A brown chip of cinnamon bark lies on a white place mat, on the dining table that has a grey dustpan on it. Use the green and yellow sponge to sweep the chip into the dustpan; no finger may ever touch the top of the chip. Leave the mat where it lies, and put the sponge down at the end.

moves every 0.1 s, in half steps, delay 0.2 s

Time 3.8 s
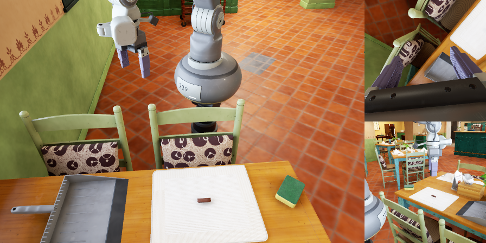C544 R462603413500600500575500434094e510502469

hold
R510504496
R528510488498500502500
R554522476494500504500
R582534463492500508500
R606544453488498510500
R622550445488498510500
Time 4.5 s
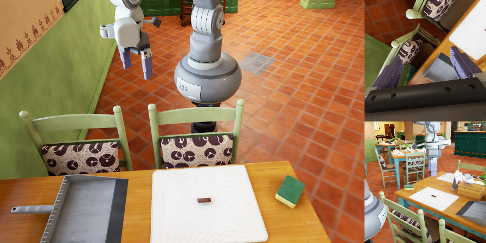C544 R466605411499600499575500434094e512501469

R628554443486498510500
R632554441486498510500
R632556441486498510500
R634554441486498510500
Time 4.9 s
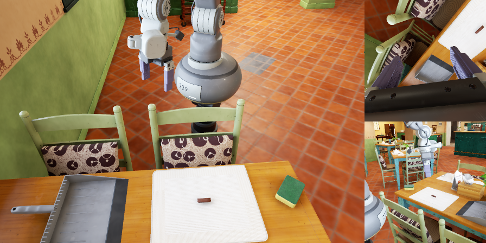C544 R484612403493599493576500435094e517501467

R634554441486498510500
R634554441486498510500
R636554441486498510500
R634556441486500510500
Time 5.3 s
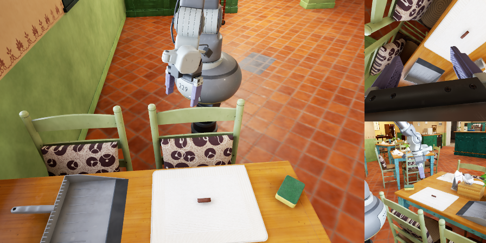C544 R504621394487598486576501435094e524503459

R634556441484500510500
R634556441484498510500
R634556441484498512500
R632558441486498512500
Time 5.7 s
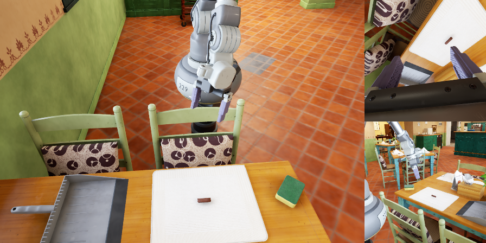C544 R525630384482596479576500435094e538509449

R632560441486498512500
R630562441486498510500
R628564441486498510500
R626566441486498510500
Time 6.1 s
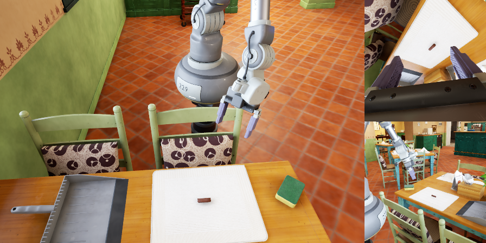C544 R545639376476593472577501436094e557519443

R626570443486498510500
R624572443486498512500
R624576443484498510500
R622578445484498510500
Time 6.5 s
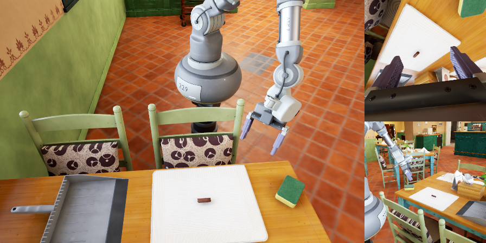C544 R567651366471589465577501436094e576533439

R618576447486498510500
R610572449488498508500
R594562457490498508500
R570548468490498506500
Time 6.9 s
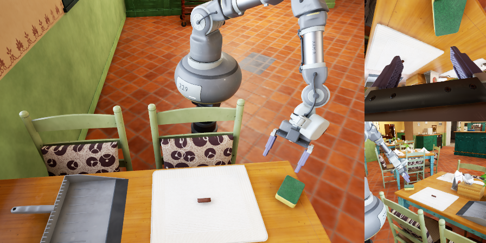C544 R584661358466585460578501437094e589552438

R546532478
hold
R508506494498500500500
hold
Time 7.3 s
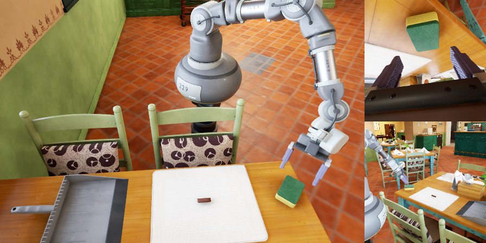C544 R595669353464582456578501437094e594563437

hold
R498502498
R494510496
R488522492
R480542486500502500500
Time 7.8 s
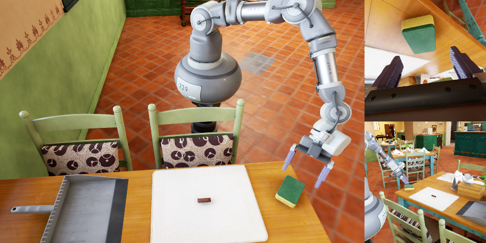C544 R595669353464582455578500437094e594564437

R472556480
R472566478
R476566480
R484556486
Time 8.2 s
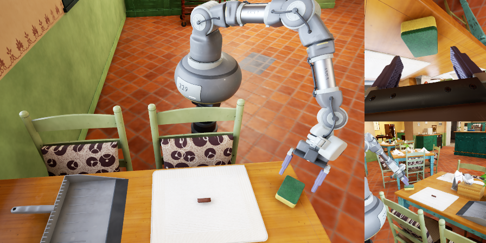C544 R592676351463582456577500437094e594570434

R490542490
R494526494
hold
hold
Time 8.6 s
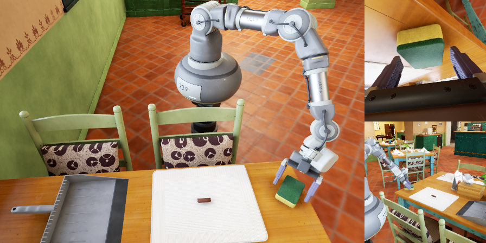C544 R590684348463582456577500436094e593577431

R500500500500500500460
R500500500500500500460
R500500500500500500460
hold
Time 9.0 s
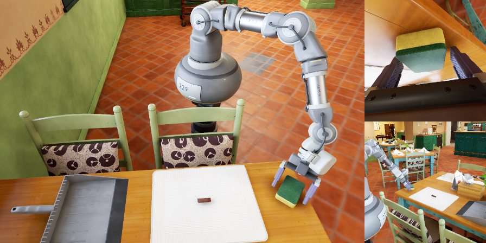C544 R590685348463582456577500436094e593578431

R500498500500500500466
hold
R500500502
hold
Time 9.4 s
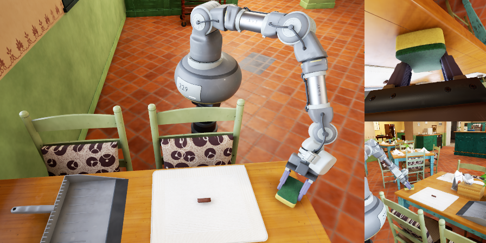C544 R590685348463582456577500436055e593578431

R500498502
R496488500
R490474502
R474458504500498498500
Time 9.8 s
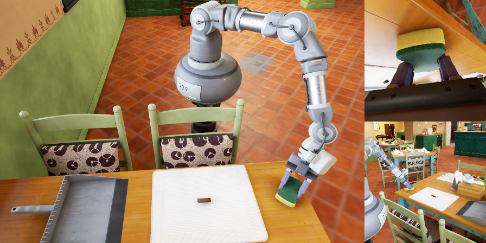C544 R589685348463582456577500436047e593577431

R460448508
R444450512502496498500
R438458514502494500500
R444470512502494500500
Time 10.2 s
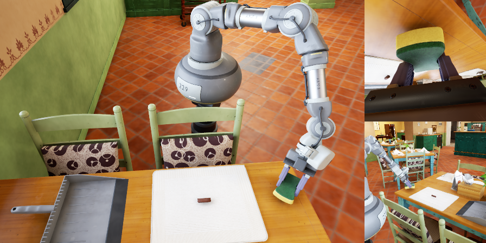C544 R585678349465582455578500437047e592569432

R456480508
R474488506
hold
hold
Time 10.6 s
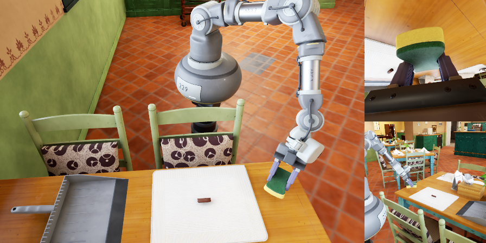C544 R577674351466582455580500440047e590563433

R498498500
hold
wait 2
R482498504502498500500
R460500508502496498500
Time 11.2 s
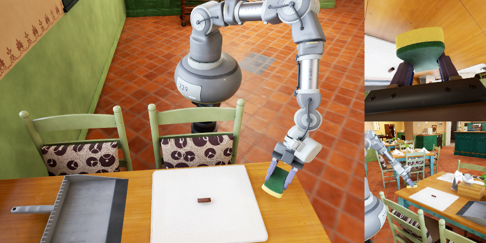C544 R576674351466583455580500439047e590562433

R428500514502492498500
R400500519502490498500
R376500525504490498500
R364498527504488498500
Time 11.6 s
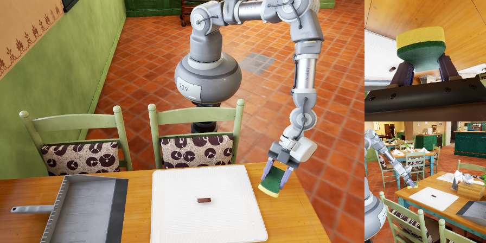C544 R570674352467583455581500442047e588560432

R356498529504488498500
R356502529504488498500
R364506529504488498500
R376514525504490498500e462510466
